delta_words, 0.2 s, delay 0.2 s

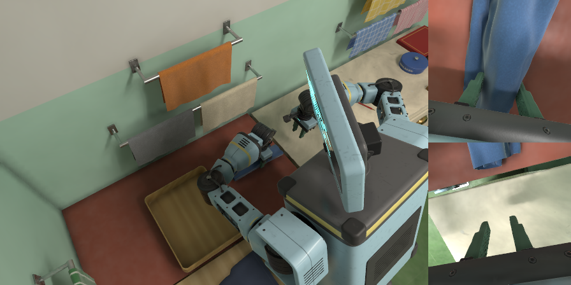R 345 1124 799, -1 100 -1, -53 0 85, 35. L 161 1191 693, 1 100 -1, 54 -1 -84, 51. Base. Camera 1220, -3 83 55, 100 3 0

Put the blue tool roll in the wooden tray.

L up 18 tipaway 0 close 2 B500500500
